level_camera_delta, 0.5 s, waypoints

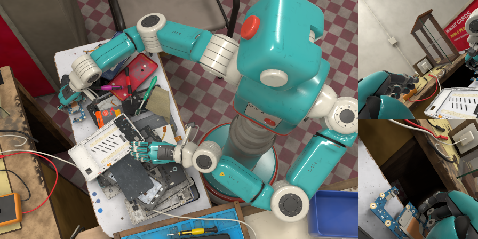R -305 991 422, 0 100 1, -90 0 -43, 23, tips 10 8 72, 10 52 73, 4 30 41, -7 28 37, -14 28 34. L -81 876 266, -58 76 31, 81 57 13, 63, tips 10 8 81, 14 -70 82, 2 -70 83, -8 -70 80, -18 -67 69. Camera 1019, 0 93 36, 100 0 0

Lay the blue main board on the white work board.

R501522499499500500485t501509498i501491497m500500500r500500500l500500500 L500500500500500500499t500500500i501500500m500500500r500500500l499498499
